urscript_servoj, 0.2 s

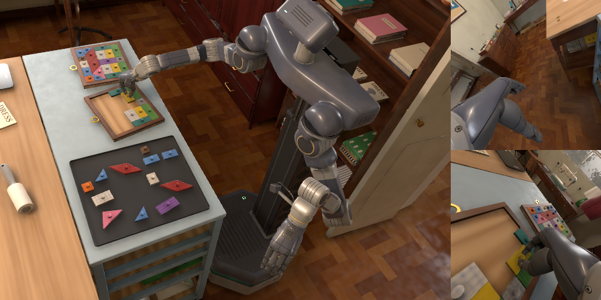R joints 86 59 -89 89 25 -75 68, 446 -529 37, 0 0 -100, 49 -87 0, 3, tips 16 33 125, 16 58 126, 6 44 65, -10 42 58, -22 41 52. L joints 106 38 -61 132 39 -104 17, 310 420 170, 0 0 -100, -87 -50 0, 96, tips 15 12 123, 21 -106 124, 4 -106 125, -13 -107 122, -28 -104 102. Torso joints 616. Base. Camera 848 786 1296, -39 -52 -75, -88 46 14
servoj([1.5046, 1.0337, -1.5550, 1.5577, 0.4431, -1.3040, 1.1869]) # right
rq_move(247) # right
set_thumb([0.016, 0.033, 0.125]) # right
set_index([0.016, 0.058, 0.126]) # right
set_middle([0.006, 0.044, 0.065]) # right
set_ring([-0.010, 0.042, 0.058]) # right
set_little([-0.022, 0.041, 0.052]) # right
servoj([1.8566, 0.6639, -1.0600, 2.3079, 0.6874, -1.8164, 0.2888]) # left
rq_move(0) # left
set_thumb([0.015, 0.012, 0.123]) # left
set_index([0.021, -0.106, 0.124]) # left
set_middle([0.004, -0.106, 0.125]) # left
set_ring([-0.013, -0.107, 0.122]) # left
set_little([-0.028, -0.104, 0.102]) # left
set_torso([0.616])
set_base([0.000, 0.000, 0.0000])

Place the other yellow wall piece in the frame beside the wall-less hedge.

servoj([1.5046, 1.0339, -1.5543, 1.5570, 0.4438, -1.3039, 1.1860]) # right
rq_move(255) # right
set_thumb([0.016, 0.034, 0.124]) # right
set_index([0.016, 0.057, 0.125]) # right
set_middle([0.006, 0.044, 0.067]) # right
set_ring([-0.010, 0.042, 0.060]) # right
set_little([-0.022, 0.040, 0.054]) # right
servoj([1.8556, 0.6644, -1.0600, 2.3081, 0.6871, -1.8168, 0.2898]) # left
set_base([0.000, 0.000, -0.0002])
